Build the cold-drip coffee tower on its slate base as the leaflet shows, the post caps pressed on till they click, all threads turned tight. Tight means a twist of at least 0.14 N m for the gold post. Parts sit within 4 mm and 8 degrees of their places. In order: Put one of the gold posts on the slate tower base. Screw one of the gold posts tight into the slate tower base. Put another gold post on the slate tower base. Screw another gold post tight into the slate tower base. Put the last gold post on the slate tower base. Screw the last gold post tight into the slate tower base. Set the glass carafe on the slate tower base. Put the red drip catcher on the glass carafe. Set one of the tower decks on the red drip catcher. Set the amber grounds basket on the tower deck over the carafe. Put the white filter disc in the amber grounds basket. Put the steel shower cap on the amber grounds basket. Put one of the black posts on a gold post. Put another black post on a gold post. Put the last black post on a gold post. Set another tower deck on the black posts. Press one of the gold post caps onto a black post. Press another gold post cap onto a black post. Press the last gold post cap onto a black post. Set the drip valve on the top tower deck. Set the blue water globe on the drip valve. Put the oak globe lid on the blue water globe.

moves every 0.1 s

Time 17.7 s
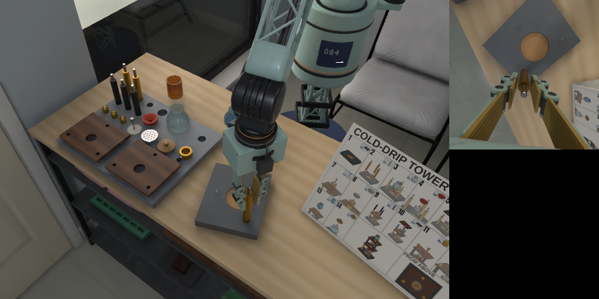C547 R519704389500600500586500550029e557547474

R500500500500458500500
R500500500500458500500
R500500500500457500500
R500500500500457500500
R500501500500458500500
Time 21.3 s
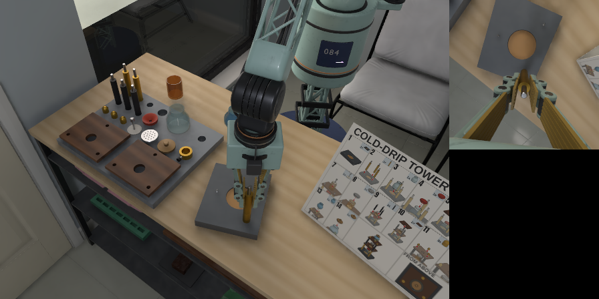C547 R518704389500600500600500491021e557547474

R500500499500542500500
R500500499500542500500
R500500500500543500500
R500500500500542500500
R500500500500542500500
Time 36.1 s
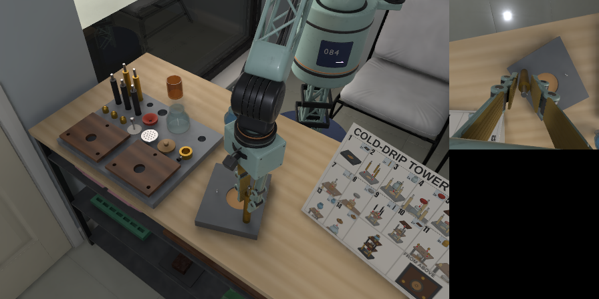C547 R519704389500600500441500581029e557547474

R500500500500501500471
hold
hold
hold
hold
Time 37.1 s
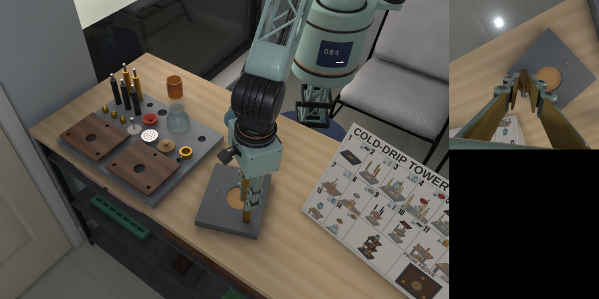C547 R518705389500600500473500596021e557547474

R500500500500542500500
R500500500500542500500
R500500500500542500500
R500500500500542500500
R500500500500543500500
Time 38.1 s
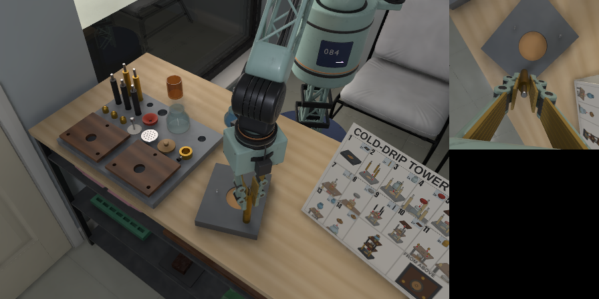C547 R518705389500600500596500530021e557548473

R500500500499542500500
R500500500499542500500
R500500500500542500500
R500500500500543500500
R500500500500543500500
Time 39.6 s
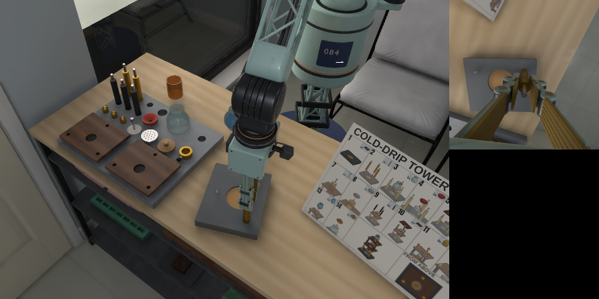C547 R518705389500600500456500410021e557547473

R500500500500542500500
R500500500499543500500
R500500500499543500500
R500500500500542500500
R500500500500542500500
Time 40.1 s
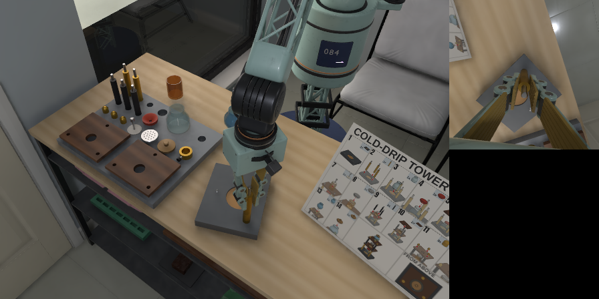C547 R518705389500600500406500466021e557548473

R500500500500535500510
R500500500500519500508
hold
hold
hold
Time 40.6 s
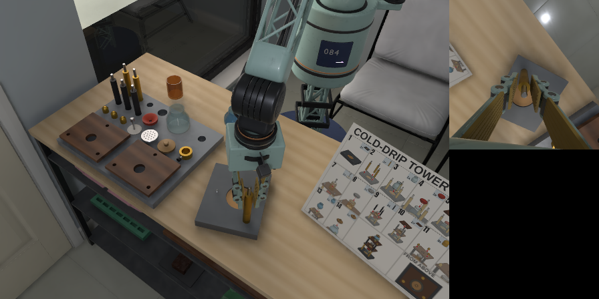C547 R518705389500600500400500490029e557548473

hold
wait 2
R500500500500483500500
R500500500500465500500
R500500500500457500500
R500500500500457500500
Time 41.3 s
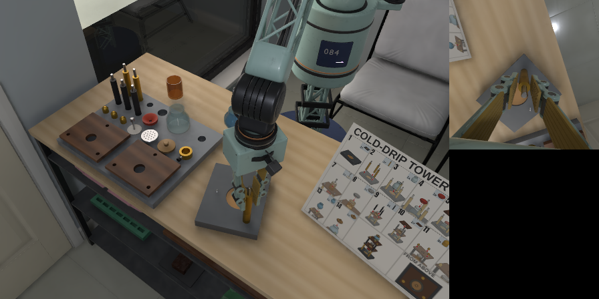C547 R518705389500600500412500453029e557548473

R500500500500458500500
R500500500500458500500
R500500500500458500500
R500500500500457500500
R500500500500457500500
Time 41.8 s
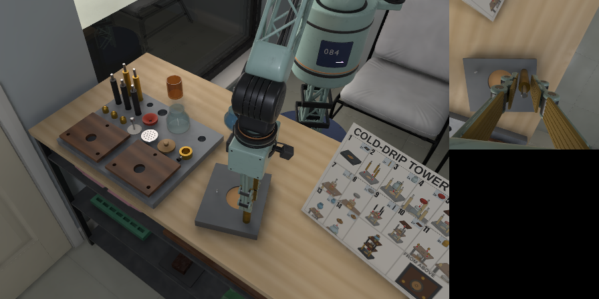C547 R518705389499600500470500405029e557547474

R500500500500458500500
R500500500500458500500
R500500500501458500500
R500500499501458500500
R500500499500458500500
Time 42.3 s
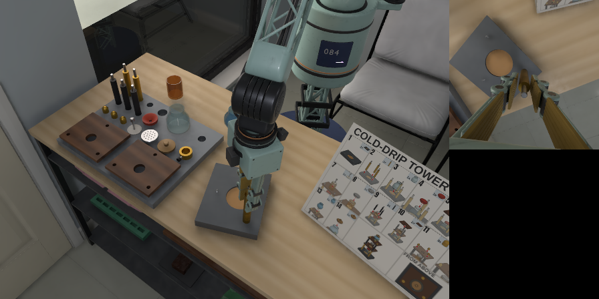C547 R518705389500600500545500411029e557548473

R500500500500457500500
R500500501500457500500
R500500500500458500500
R500500500500458500500
R500500500500458500500
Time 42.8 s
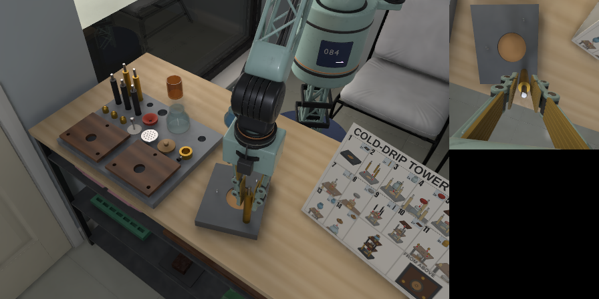C547 R518705389500600500595500468029e557547473

R500500500500458500500
R500500500500458500500
R500500500500458500500
R500500500500457500500
R500500500500458500500
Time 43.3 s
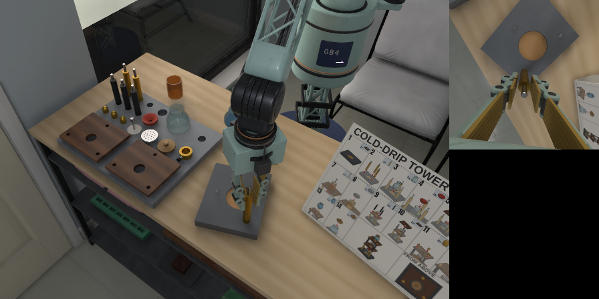C547 R518705389500600500590500544029e557548473

R500500500500458500500
R500500500500458501500
R500500500500457501500
R500499500500457500500
R500500500500458500500
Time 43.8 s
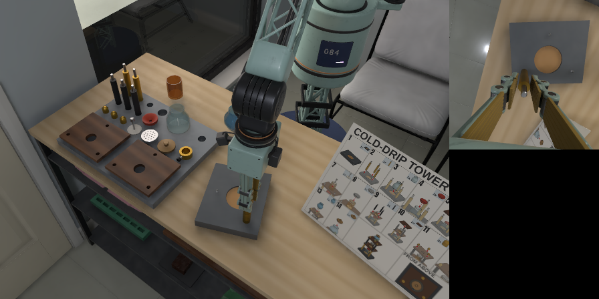C547 R519705389500600500534500594029e557547474

R500501500500458500500
R500500500500458500500
R500500500500458500500
R500500500500458500500
R500500500500462500500
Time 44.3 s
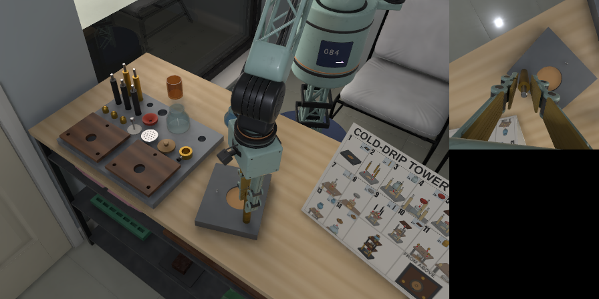C547 R519705389500600500459500591029e557547474

R500500500500478500500
R500500500500493500500
hold
R500500500500501500471
hold
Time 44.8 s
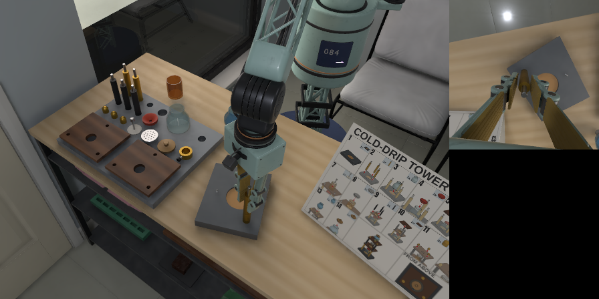C547 R518705389500600500442500581027e557547474

R500500500
hold
R500500500500505500500
R500500500500520500500
R500500500500535500500
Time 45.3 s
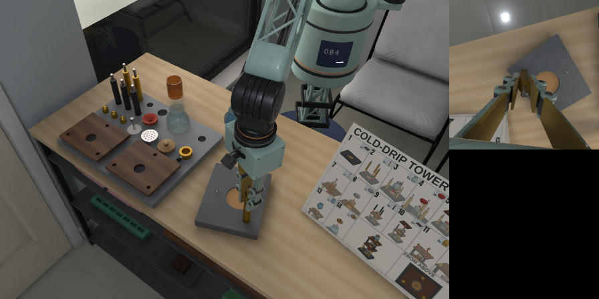C547 R518705389500600500452500588021e557547474

R500500500500542500500
R500500500500543500500
R500500500500542500500
R500500500500542500500
R500500500500542500500
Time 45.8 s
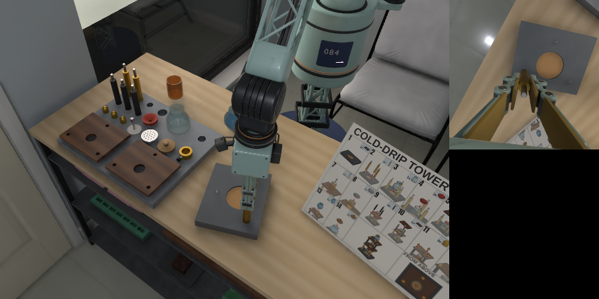C547 R518705389500600500526500596021e557547473

R500500500500542500500
R500500500500543500500
R500500500500543500500
R500500500500542500500
R500500500500542500500
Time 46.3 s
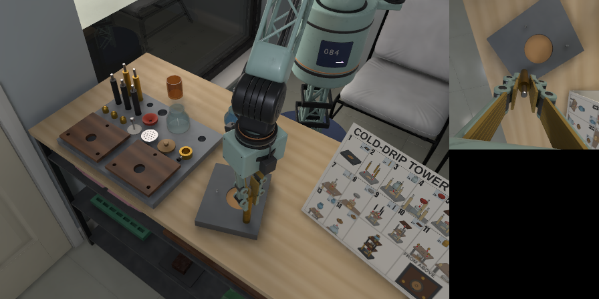C547 R519705389499600500586500551021e557548473

R500500500500542500500
R500500500499543500500
R500500500499542500500
R500500500500542500500
R500500500500543500500
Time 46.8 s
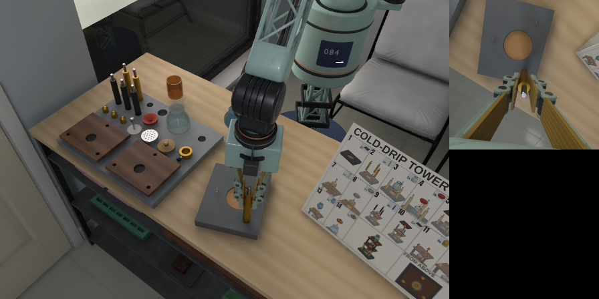C547 R518705389500600500597500476021e557548473

R500500500500543500500
R500500500499542500500
R500500500500542500500
R500500500500543500500
R500500500500543500500
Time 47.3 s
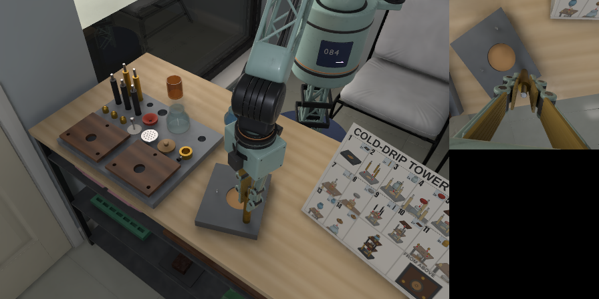C547 R518705389500600500552501415021e557548473

R500500500499542500500
R500500500499542500500
R500500500500542500500
R500500500500542500500
R500500500499543500500
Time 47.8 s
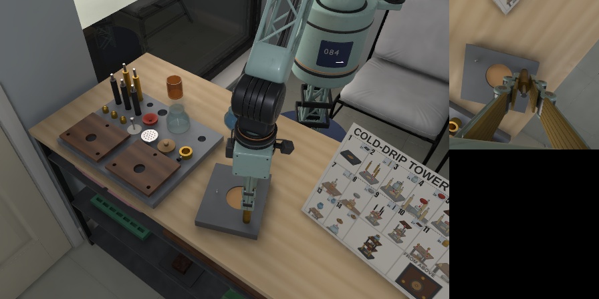C547 R518705389500600501478500402021e557548473

R500500500499543500500
R500500500499543500500
R500500500500543500500
R500500500500544500500
R500500500500543500500
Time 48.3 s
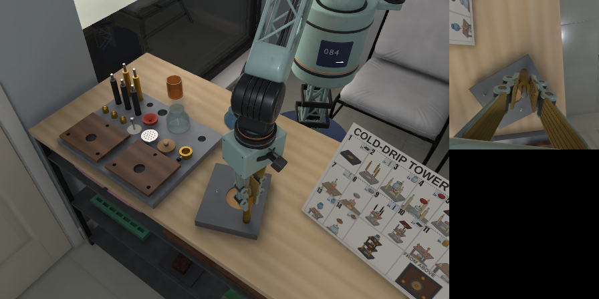C547 R518705389500600500416500445021e557548473

R500500499500543500500
R500500499500536500500
R500500500500519500500
hold
hold
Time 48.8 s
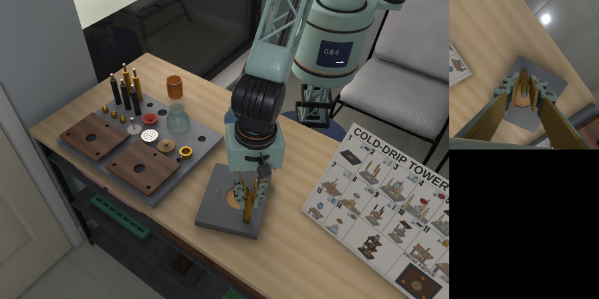C547 R518705389500600500401500489021e557548473

R500500500500501500513
hold
hold
hold
hold
hold
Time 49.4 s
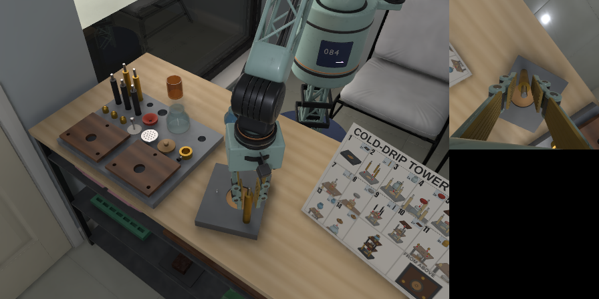C547 R518705389500600500401500490034e557548473

R500492500
R500482500
R499464502
R497451504500499500500
R491445513500495500500
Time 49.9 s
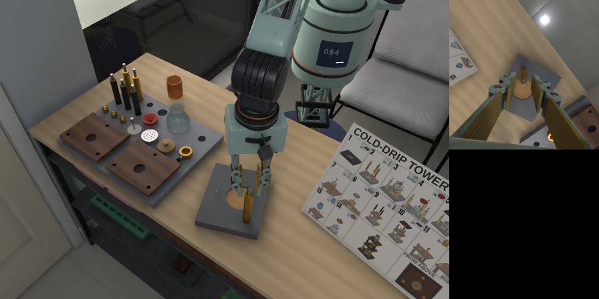C547 R518689390499600499401499489034e559540478

R483450524501491500503
R473470539501487499503
R465489550501484499503
R460501556501482499500
R460502556502481500500
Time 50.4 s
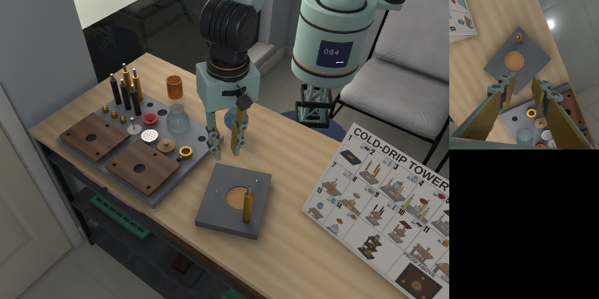C547 R501679412500600498407499463037e552525494

R461503557502481500500
R460503556502481500500
R460504557502481500500
R460503556502481501500
R461503556502481501500
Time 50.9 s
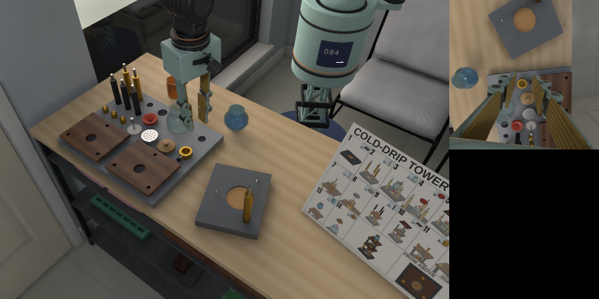C547 R481680441500600499426499433037e540519509

R460503556501481501500
R460504557502481500500
R461503556502481501500
R461503556502481501500
R461503556501482501500
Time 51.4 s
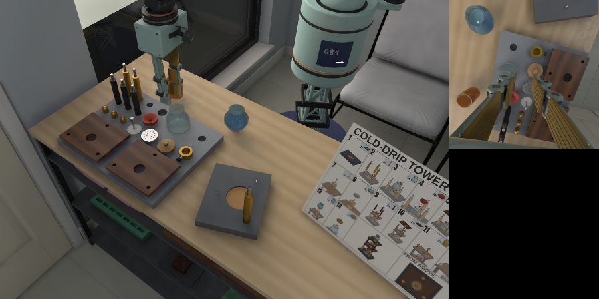C547 R460682470500600499453499412037e527517525

R460503556501482501500
R461503556502481501500
R461503556502481501500
R460504556502481501500
R460505556501482501500
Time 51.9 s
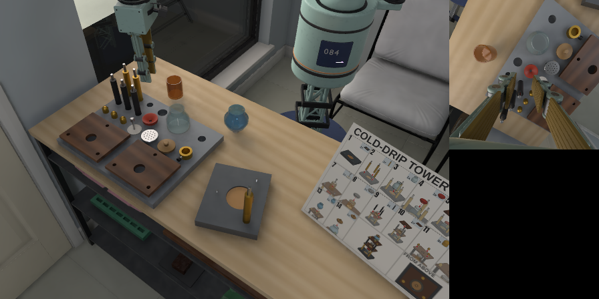C547 R439684499501600499486499401037e514518541

R462505553501482501500
R467509546502485501500
R474512537502488502500
R482511525502492502500
R489507515501495502500
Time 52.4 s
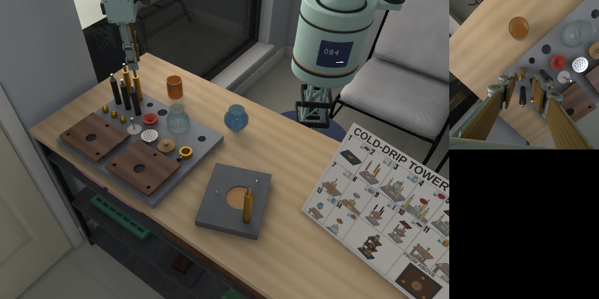C547 R425688518501600499509499400037e504522552

R495504506
hold
hold
R500500499501500500500
hold
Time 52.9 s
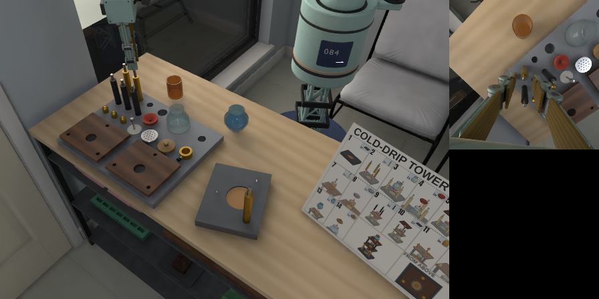C547 R424689519500600500510500400037e503523553

hold
R500507499
R500516499
R500530499
R500537500
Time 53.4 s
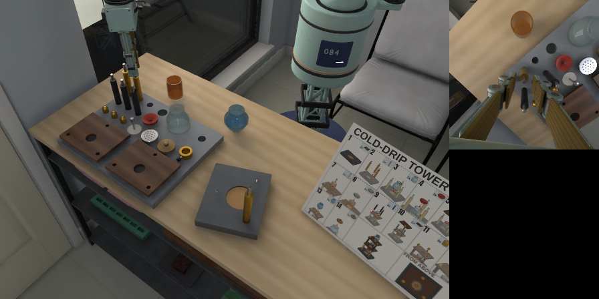C547 R424697519501600500510500400037e500527551

R500538500
R499533500
R500522500
R500513500
R501505500
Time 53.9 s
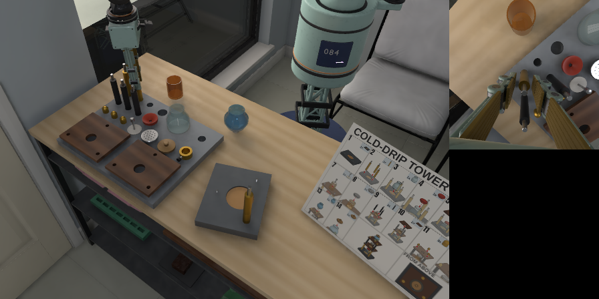C547 R424710519501600500510500400037e494535549

hold
R500500500
R500500500500500501463
hold
R500500500500500500500
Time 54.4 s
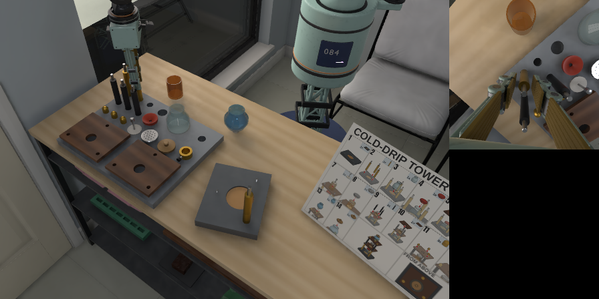C547 R424710519499600500510500400031e494535549

hold
hold
hold
hold
hold
R500493500
